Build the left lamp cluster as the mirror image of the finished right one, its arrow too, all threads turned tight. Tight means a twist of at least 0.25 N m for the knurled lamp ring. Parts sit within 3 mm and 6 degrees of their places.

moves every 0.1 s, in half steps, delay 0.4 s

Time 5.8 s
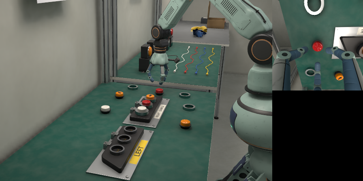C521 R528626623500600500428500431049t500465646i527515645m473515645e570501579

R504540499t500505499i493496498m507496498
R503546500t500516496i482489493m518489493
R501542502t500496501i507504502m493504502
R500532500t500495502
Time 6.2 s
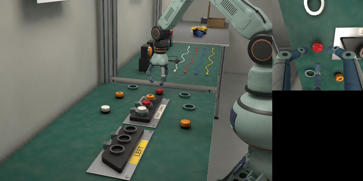C521 R529630623500600500428500431043t500468645i524514645m475514645e569502579

R500518500
R502514499i513508506
Ri515509507
Ri517510507
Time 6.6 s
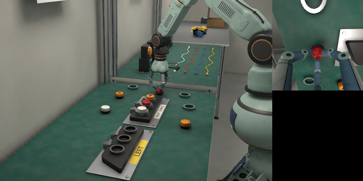C521 R529636623500600500428500431037t500469645i519510641m476514645e567507582

Ri517510507
Ri503502501
Ri496498499
Ri493496498
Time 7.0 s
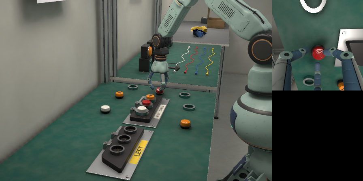C521 R529638623500600499428500431055t500466647i533519647m470517646e566508582

Rt500506500i493496499m505498501
Rt500512500i488494499m510495500
Rt500512500i489494500m510494500
Rt500505500i489494500m506496500
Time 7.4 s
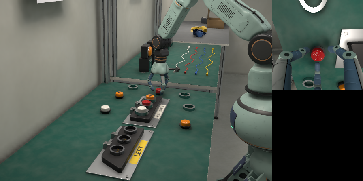C521 R529638623500600500428500431054t500466647i532518647m470517646e566508582

Rt500499500i499499500m500499500
Rt500507497i493496496m508495496
Rt500513495i487492493m515492493
Rt500514495i486492493m516492493
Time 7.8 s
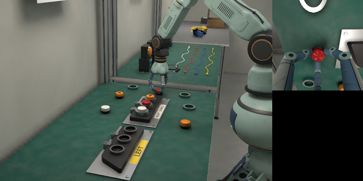C521 R529638623500600500428500431036t500475647i523513648m477513647e566508582

R500496500
R500482500t500512495
R499466498i485491493m515491493
R497442490500498500500t500512495
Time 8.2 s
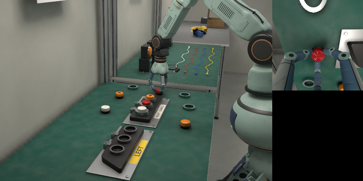C521 R529638623500600500428500431033t500477647i522513646m479512646e566508582

R494426474500494500500t500513495m516491493
R482430440500486500500i484490492m516491492
R472448405500480500500t500514494i483490492m517490492
R466472384499474498500t500515494i482489491m518489491
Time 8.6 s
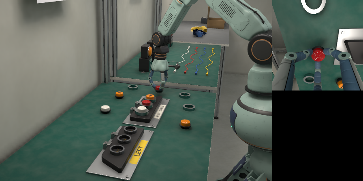C521 R529631622500600500428500430033t500477646i522513646m479512646e568503580

R463490378499470498500t500516493i480488490m520488490
R463498378500468500500
R464500375500464500500
R462500374497464500500
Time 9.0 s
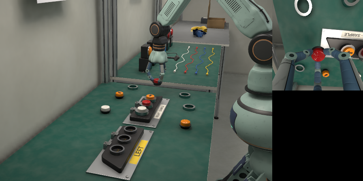C521 R523619603500600501439500421033t500477646i522513646m479512646e570493567

R462500376497466500500
R462500376498466501500
R464500375498466501500
R465500374498464501500
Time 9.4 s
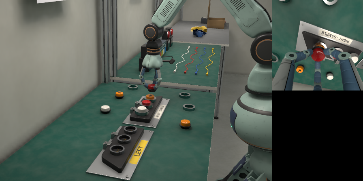C521 R516619577500600501461501408033t500477646i522513646m479512646e567490554

R465502377499466498500
R462502376499466498500
R461500375498466501500
R462500374498466501500
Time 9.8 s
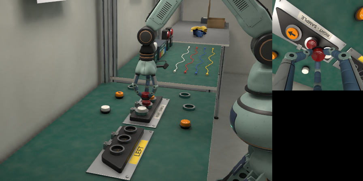C521 R508619549499600501486501401033t500477646i522513646m479512646e564490541

R462500376498464501500
R462500376497464500500
R463500381497468500500
R468500390498472501500
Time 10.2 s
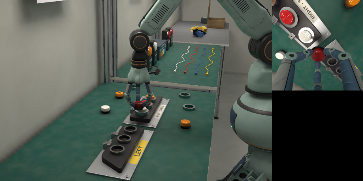C521 R500619522500600501511501401033t500477646i522513646m479512646e559493529

R473500409498478501500
R481500435498486501500
R486500457498492501500
R492500478
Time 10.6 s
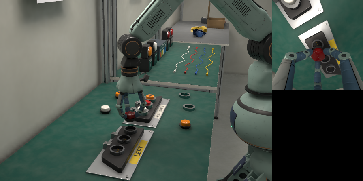C521 R492619496500600501535501406033t500477646i522513646m479512646e555500517

hold
R500500500
hold
hold
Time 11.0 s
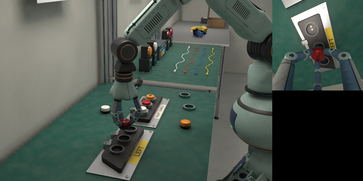C521 R489619486500600500542501409033t500477646i522513646m479512646e553503511

R502508499
R503516497
R502526496501500502500
R500530497
R502530499
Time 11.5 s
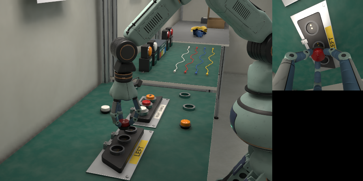C521 R489619486499600500542500409033t500477646i522513646m479512646e553503511

R500526500501500502500
R500520500
R500512500
R500508500i481487490m520490490
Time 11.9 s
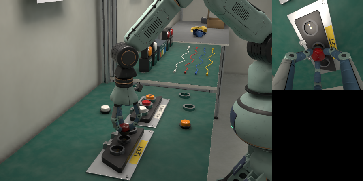C521 R489625485499600501542501409033t500477646i522513646m479512646e551506510

R500510500
R500510500
R500508500
R500508500
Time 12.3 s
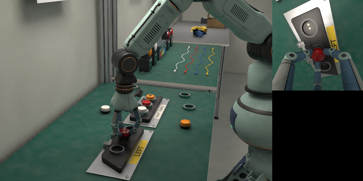C521 R489629485498600501542502409033t500477646i522513646m479512646e550508510

R500508500
hold
hold
Ri480489490m519488490
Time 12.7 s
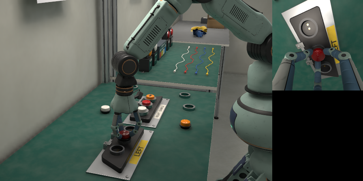C521 R489631485498600501542502409033t500477646i523513646m479513646e549509509

hold
hold
Rt500508497i490494496m510494496
R500498500t500501500i500499500m501500500
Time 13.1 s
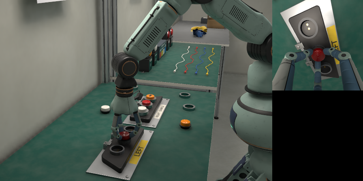C521 R489631485498600501542502409033t500477646i523513646m479513646e549509509

Rt500498500i502501500m499502500
Rt500496500i504502500m497502500
R500498500t500488500i509505500m491505500
R500494500t500479500i518510500m482510500
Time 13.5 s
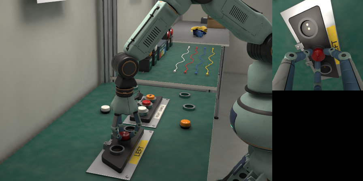C521 R489631485498600501542502409034t500476647i523513646m478513646e549509509

R500482500t500483500i513508500m485508500
R503472503i508505500
R515456519
R533448541502504499500m499500500
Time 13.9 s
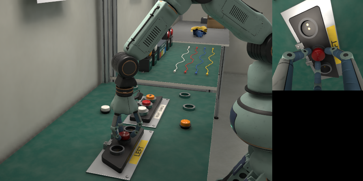C521 R489630485498600501542502409062t500461647i535520647m467519647e549509509

R556458570500508500500
R574478592499512498500
R580492600499514498500
R581498604500516497500
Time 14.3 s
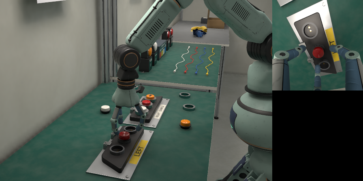C521 R494621491498600501540502408074t500455647i539523647m461523647e554501513

R583500603502518499500
R583500603502518499500
R582500601500518497500
R580500603500518497500
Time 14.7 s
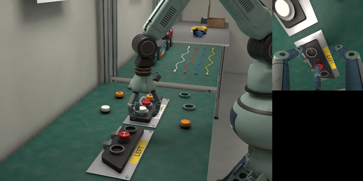C521 R509619511498600500531501405074t500455647i539523647m461522647e564490524

R579500601502518499500
R582500601502518499500
R583500603500518497500
R581500604500518497500
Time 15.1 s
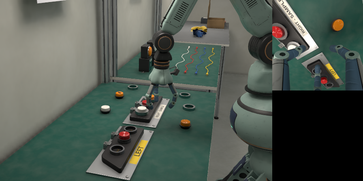C521 R529619536499600500516500401074t500455647i539523647m461522647e573482534

R580504603502518499500
R577512599502518499500
R566526585500516497500
R551540567500514497500
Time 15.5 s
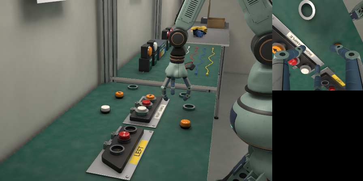C521 R545619555499600500505500400074t500455647i539523647m461522647e582479544

R531544542502510499500
R513538520
R503522507
R501508502502500499500
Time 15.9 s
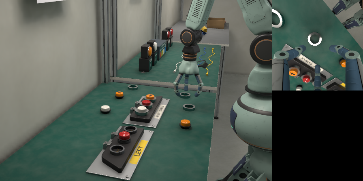C521 R559624573500600499492499400074t500455647i539523647m461522647e583480555

R500502500
hold
hold
hold
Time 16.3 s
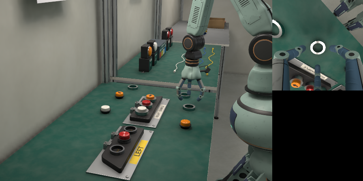C521 R561630576500600500490500400074t500455647i539523647m461522647e579484559

R500512500t500503500i497498500m503498500
R499526498t500508498i490494498m510494498
R499540498501500502500t500504499i496497499m504498499
R499548498t500499500i501500500m500501500
R500544500t500497501i504502501
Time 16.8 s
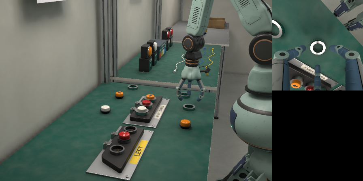C521 R561631576500600500490500400074t500455647i539523647m461522647e578484560

R500532500i503502501m497502501
R503518500
hold
hold
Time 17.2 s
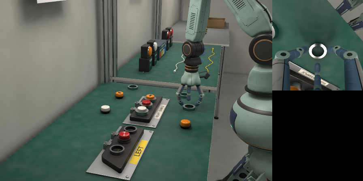C521 R561639576500600500490500400065t500458646i535520646m465520646e571492564

R500502500
hold
hold
hold
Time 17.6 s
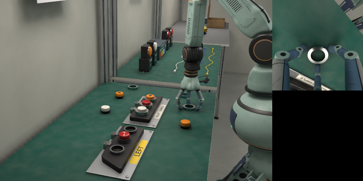C521 R561642576500600501490501400069t500457647i537521647m463522646e569493566

Rt500512500i490494500m510494500
hold
Rt500511500i490494500m510493500
Rt500502499i495497499m503498499
R500502500t500509496i487492495m511494496
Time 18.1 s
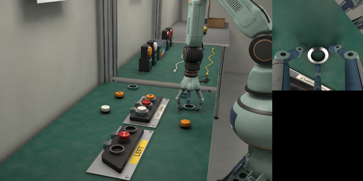C521 R561642576500600500490500400066t500459647i536520647m464521647e569493566

Rt500516494i479487491m519489492
R500494500t500516494i479487491m519489492
R498478501
R497456497m518490493
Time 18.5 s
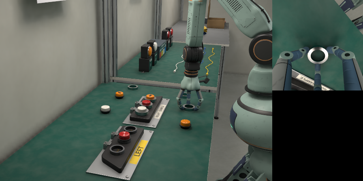C521 R561642576500600500490500400054t500465647i531518647m470518647e569493566

R495436494499496498500
R485424481499488498500
R469418461500480500500
R450432438500472500500
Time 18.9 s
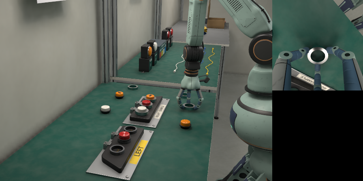C521 R561637575499600500490500400052t500466646i530517646m471517646e573489563

R435460419500466500500
R423482408499460498500
R422496403499458498500i480486491m518491493
R422502403497458500500
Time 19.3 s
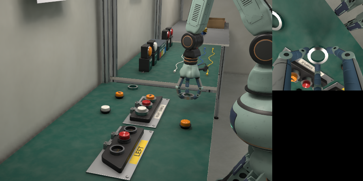C521 R556622569499600500501501400052t500466646i530517646m471517646e584478550

R422502403497458500500
R422502403498458501500
R422502403497458503500
R422502403496458501500
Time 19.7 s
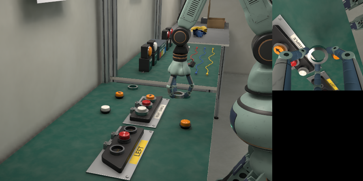C521 R538619547500600501534501406052t500466646i530517646m471517646e579479540

R422502403497458500500
R422504403497460500500
R421504402497458500500
R424502405498458501500
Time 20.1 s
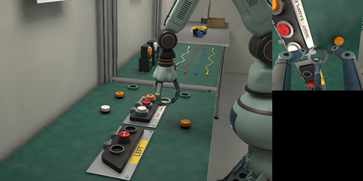C521 R523618529500600501559501419052t500466646i530517646m471517646e570484531

R424502405498458501500
R430502413498462501500
R439502424498468501500
R454500442498476501500
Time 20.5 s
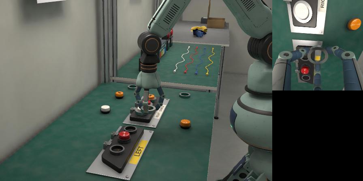C521 R505619506501600501583500444052t500466646i530517646m471517646e561492521

R467500459498484501500
R480500475498492501500
Ri481486491
R500500500498500501500
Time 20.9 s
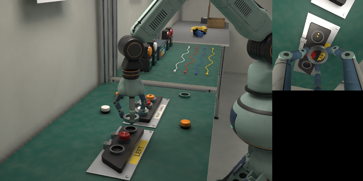C521 R493619490501600501593500464052t500466646i530517646m471517646e554501513

hold
R500500500
hold
hold
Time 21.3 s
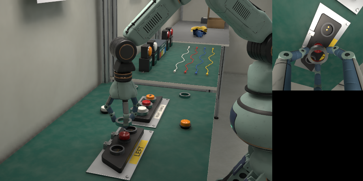C521 R489619486500600500595500469052t500466646i531516646m472517646e553503511

hold
R502510499
R502522496
R501534494502500499500
R502542496503500500500
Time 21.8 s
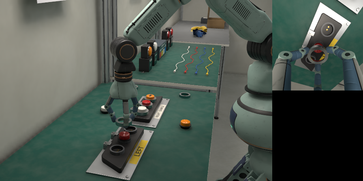C521 R489619486500600500595500469052t500466646i531516646m472517646e553503511

R500540497503500500500
R502534499
R500524500
R500516500
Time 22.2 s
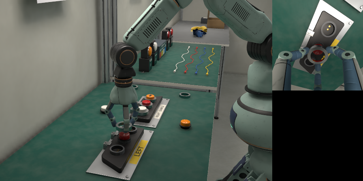C521 R490625485500600501595500469052t500466646i531516646m472517646e551507510

R500512500
R500510500
R500510500
R500506500
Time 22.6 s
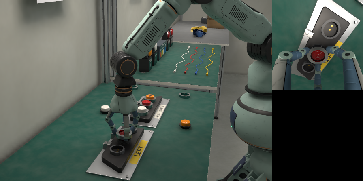C521 R490631485500600501595500469052t500466646i531516646m472517646e549510509

R500504500
Ri479486491m516490494
hold
hold
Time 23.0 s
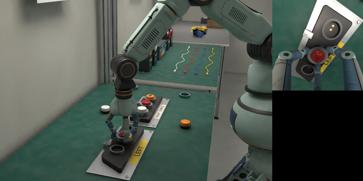C521 R490633485500600501595500469052t500466646i531516646m472517645e548511509

hold
R500502500500530500500
R500502500500564500500
R500502500500586500500
R500502500502600499500
R500502500502606499500
R500502500500606500500
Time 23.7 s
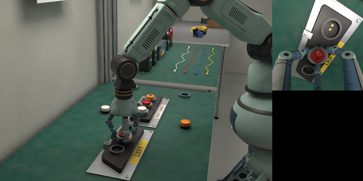C521 R490633485500600501589500455052t500466646i531516646m472517645e548511509

R500502500500604500500
R502502499500604500500t501516495i479488491m515490494
R502502499500606500500
R502502499500608500500
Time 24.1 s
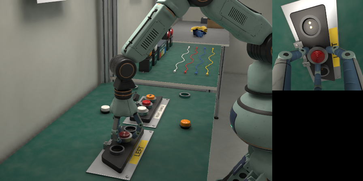C521 R489633485501600501525500403052t500466646i531516646m472517645e548511509

R502502499500606500500
R502502499500606500500
R500502497500608500500
R500502497500608500500
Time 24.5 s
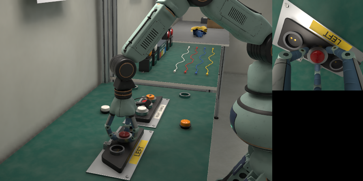C521 R490633485501600500458500409052t500466646i530516646m471516645e548511509

R500502497500606500500
R500502497498606501500
R500502497498608501500
R500502497500606500500
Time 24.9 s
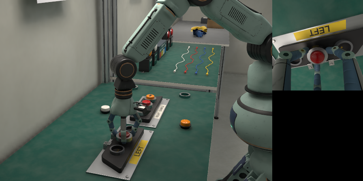C521 R490633485501600499406500467052t500466646i529516645m470516645e548511509

R500502497500606500500t501516495i481485492m517492495
R500502497500606500500
R500502497498606501500
R497502497501606502500
